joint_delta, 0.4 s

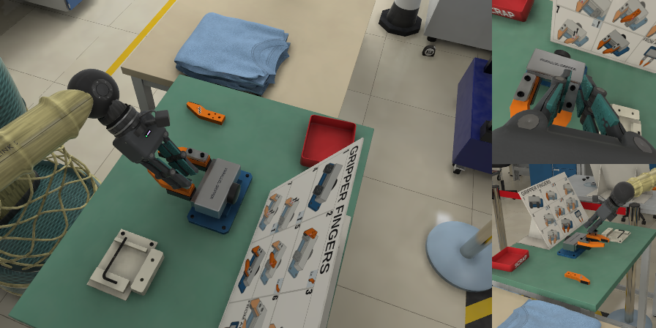R joints 110 35 83 115 -114 -79 -99, 775 -24 116, 65 2 -76, 3 -100 0, 21. Torso joints 456. Camera 1060 -401 787, -21 55 -81, 92 38 2

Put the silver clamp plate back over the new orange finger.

R493499494503490504506479
